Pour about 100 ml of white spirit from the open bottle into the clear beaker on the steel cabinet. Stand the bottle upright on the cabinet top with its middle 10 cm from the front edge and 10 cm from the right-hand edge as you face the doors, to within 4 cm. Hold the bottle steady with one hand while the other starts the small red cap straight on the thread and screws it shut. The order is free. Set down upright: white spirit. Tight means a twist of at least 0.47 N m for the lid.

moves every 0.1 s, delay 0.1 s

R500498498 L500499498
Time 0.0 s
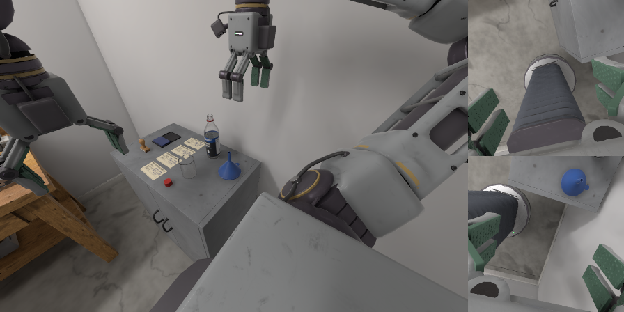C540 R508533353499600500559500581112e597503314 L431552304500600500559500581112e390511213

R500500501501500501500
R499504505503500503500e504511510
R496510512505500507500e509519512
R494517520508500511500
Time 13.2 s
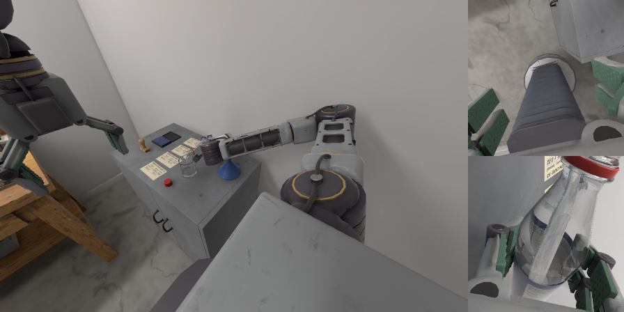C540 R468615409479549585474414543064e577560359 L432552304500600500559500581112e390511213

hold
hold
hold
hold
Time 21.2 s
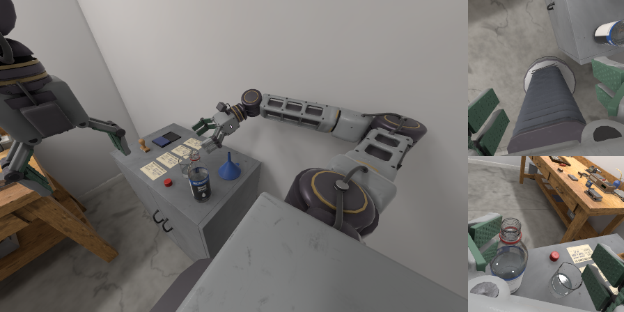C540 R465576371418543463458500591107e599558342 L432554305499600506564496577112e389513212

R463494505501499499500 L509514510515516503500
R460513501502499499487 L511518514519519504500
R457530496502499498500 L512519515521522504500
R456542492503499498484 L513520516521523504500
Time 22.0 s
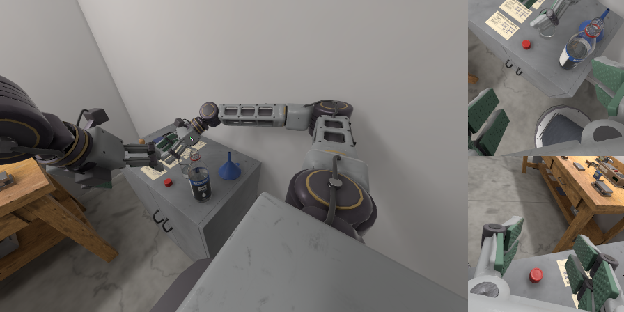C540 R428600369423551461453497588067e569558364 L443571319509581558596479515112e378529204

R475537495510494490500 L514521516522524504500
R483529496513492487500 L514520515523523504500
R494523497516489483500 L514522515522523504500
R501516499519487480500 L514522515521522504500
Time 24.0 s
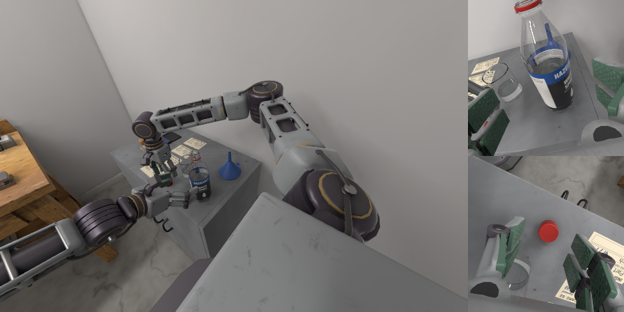C540 R425624371500600500413500548063e524547370 L457606338547542578586500449112e376561209

R500499497
hold
L501499498
hold
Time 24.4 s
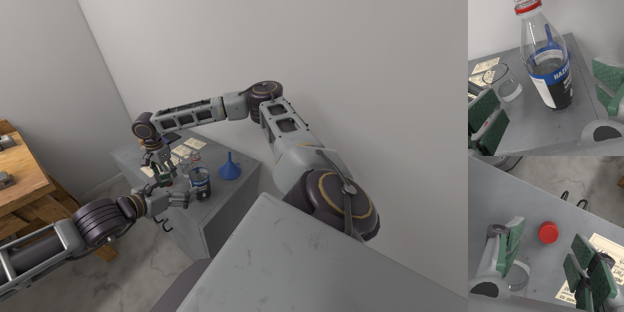C540 R425624370500600500413500548063e524547370 L457606337547542578586500449112e376561209

R500500499 L502500500
R499504499 L504502503
R499509499500500500497 L509505508
R499516500 L514510516
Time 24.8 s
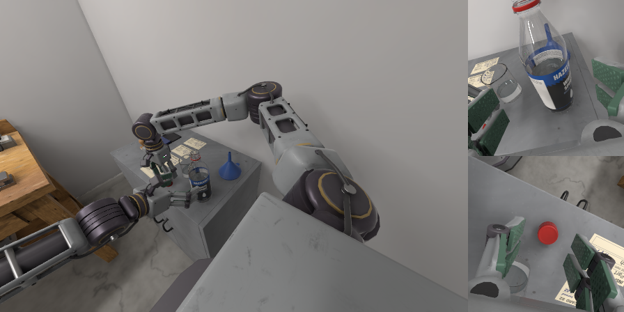C540 R424626371500600500413500548060e524548370 L458607340547542578586500449112e377563212

R499521500500500500496 L518515522500499500497
R499520500 L521517526
R499515499 L520516525500500500492
R500509498500500500497 L517513522
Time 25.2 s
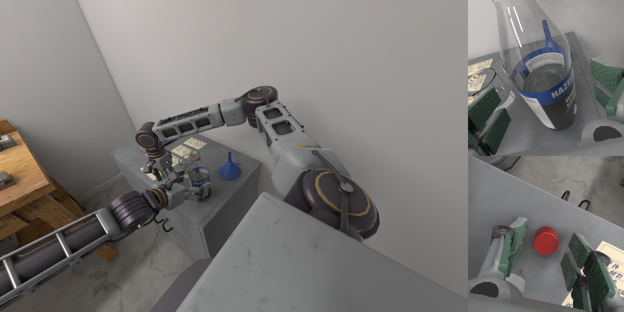C540 R424635371500600500412500548056e522551370 L466615350547542578586500449104e384571223

R500504498 L512509516501500500497
R500500498 L508505508
L503502503
L501500500
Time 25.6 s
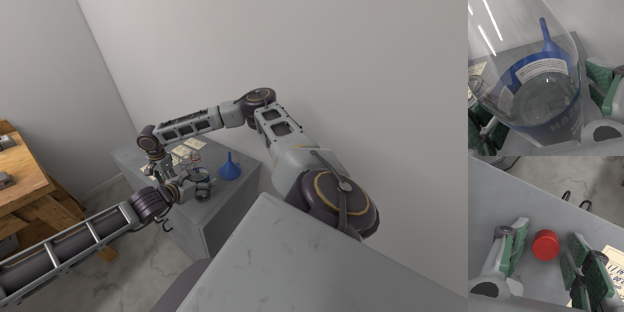C540 R423637371500600500412500548053e521552370 L470618356547542578586500449101e388574228

hold
R500498499500500500469 L501498499500499500460
L501498499500499500460
L501498498500500500464
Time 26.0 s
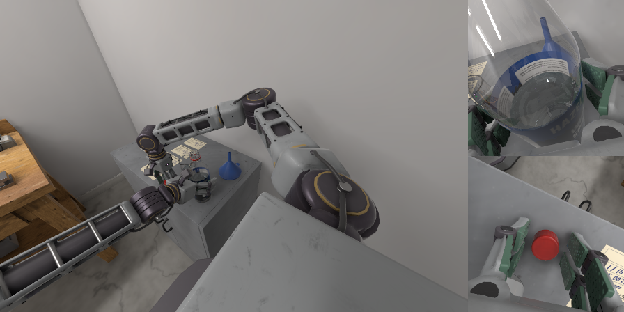C540 R423636371500600499412500548040e521552370 L470618356546542578586500449077e388575228

hold
hold
hold
hold
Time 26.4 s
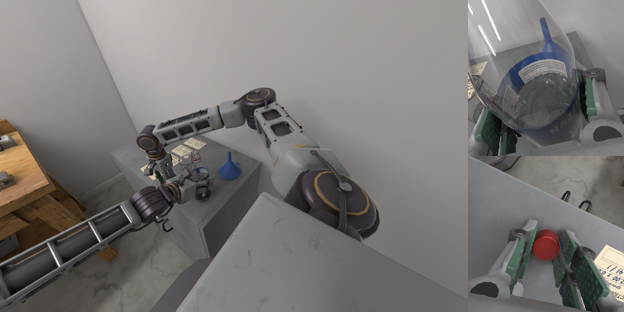C540 R423636371500600499412500548031e521552370 L470618356546542578586500449064e388575228

hold
L500499498500500500493
L500499498500500500504
R501497499
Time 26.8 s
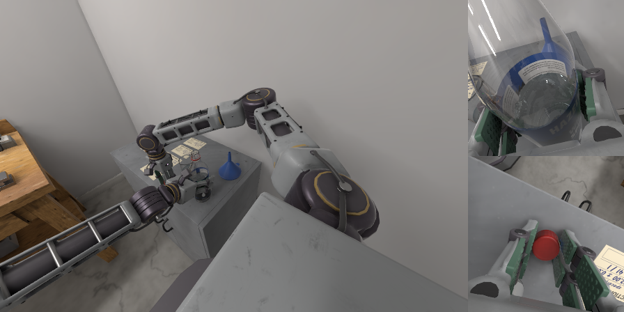C540 R423636371500600499412500548031e521552370 L470618356546542578586500449063e388575228

hold
hold
hold
hold
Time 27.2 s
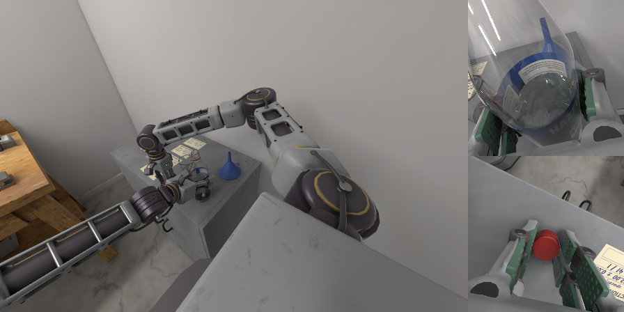C540 R423636371500600499412500548031e521552370 L470618356546542578586500449063e388574228

hold
R500494499
R500489499
R500479499501498500500e498490499
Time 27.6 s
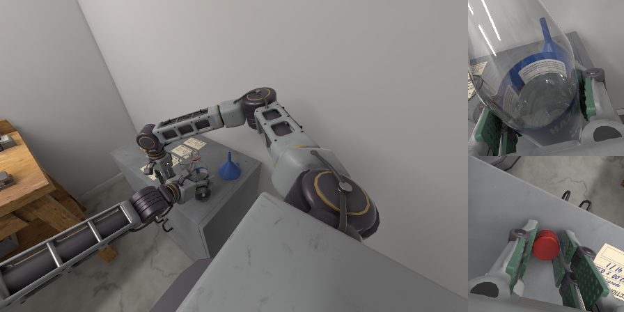C540 R423634371500600499412500548031e521551370 L470618356546542578586500449063e388574228

R501470498501495500500
R503458497500492500500
R506450497500489499500
R509444496500486499500e510484499
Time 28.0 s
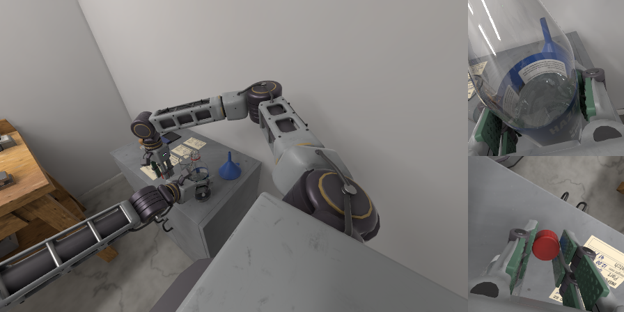C540 R425618371500600500408500538031e525545370 L470617356546542578586500449063e388574228

R512441494500484500500e512481498
R517440493500482500500
R520441491500480499500
R522441490500479499500
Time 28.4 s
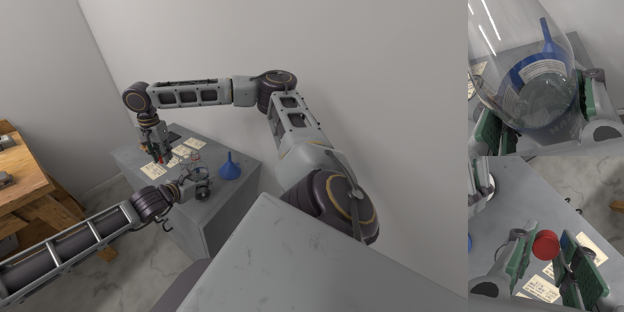C540 R431593368499600500401499513031e533538369 L470617356546542578586500449063e388574228

R523443489500479499500e515486497
R528450487499477499500
R533457486499475499500
R539468484500473499500
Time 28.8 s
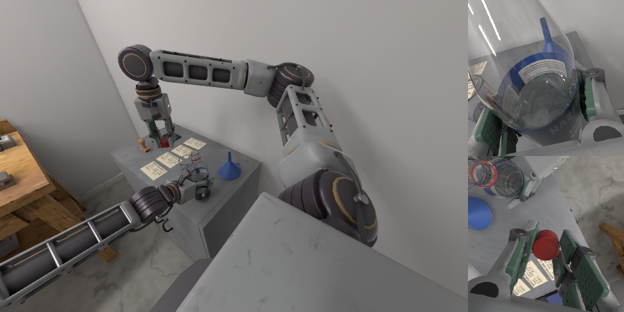C540 R443572363500600500402500479031e542535368 L470618356546542578586500449063e388574228

R543478482500471499500
R543490481500471499500
R541499482499473499500
R533503485499479499500
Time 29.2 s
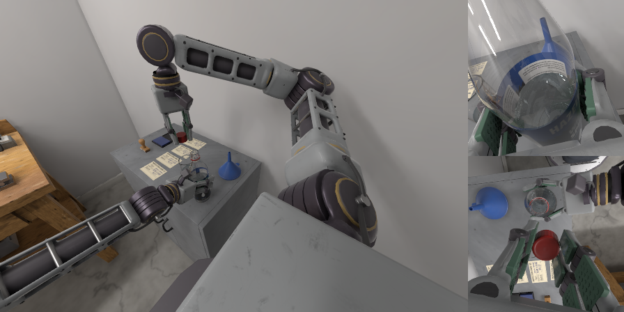C540 R461567356500600500419500441031e557540367 L470618356546542578586500449063e388574228

R524505489499485499500
R514505493500491499500
R507504496500495500500
hold
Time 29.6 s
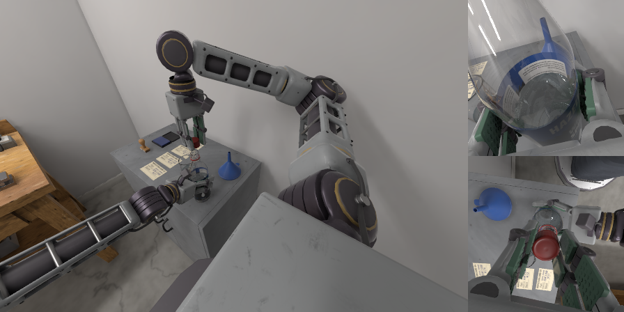C540 R468569354500600500430500429031e563543365 L470618356546542578586500449063e387574228

R501499498
hold
hold
R499500498
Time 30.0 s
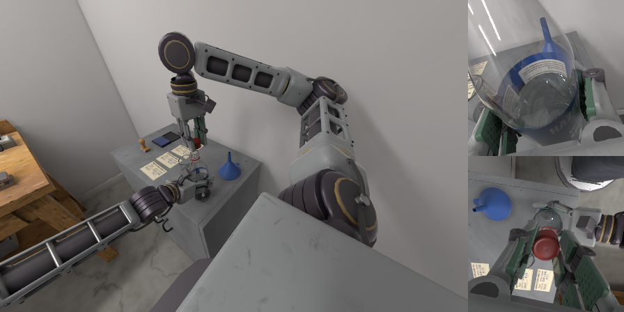C540 R468570353500600500430500429031e563544365 L470618356546542578586500449063e388574228

R498501498
R497503499
R497503499e497496500
R498503499
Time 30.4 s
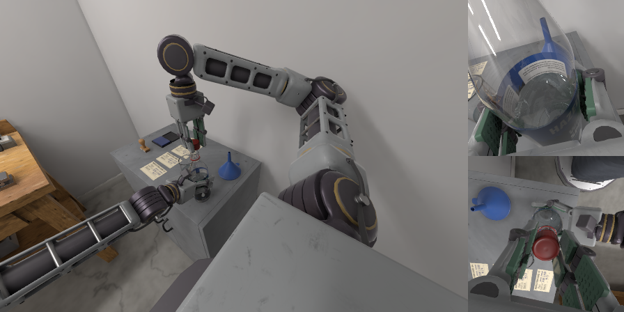C540 R467571353500600500430500429031e563543365 L470618356546542578586500449063e388574228

R498502498
R498503498
R498503499
R499503499
